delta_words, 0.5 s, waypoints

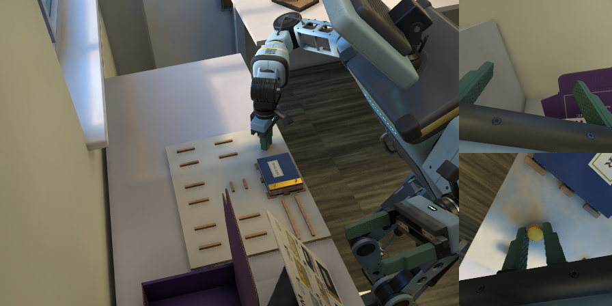R 38 1042 1205, 0 100 1, -48 1 -88, 21. L 161 608 458, -95 8 -30, -24 44 87, 110. Base. Camera 1855, -5 66 75, 100 8 0

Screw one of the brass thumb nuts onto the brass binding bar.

R up 47 near 27 ccw 14 close 21 L right 0 tipaway 0 B500500500
